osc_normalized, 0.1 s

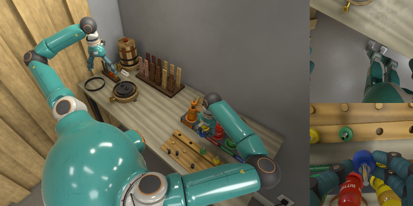R 461 -165 965, 1 1 -100, 1 100 1, 21, tips 0 -18 144, 12 22 146, -12 20 146. L 306 399 1173, 0 -1 -100, 42 -91 1, 126, tips 0 75 145, 12 -74 147, -12 -74 147. Base. Camera -46 -370 1726, 47 51 -72, 70 -72 -5

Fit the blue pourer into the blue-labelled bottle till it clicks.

[0.053, -0.107, 0.080, 0.000, 0.000, 0.000, 0.90, 0.000, 0.000, 0.000, 0.000, 0.000, 0.000, 0.000, 0.000, 0.000, 0.000, 0.000, 0.000, 0.000, 0.000, 0.000, -1.00, 0.000, 0.000, 0.000, 0.000, 0.000, 0.000, 0.000, 0.000, 0.000, 0.000, 0.000, 0.000]
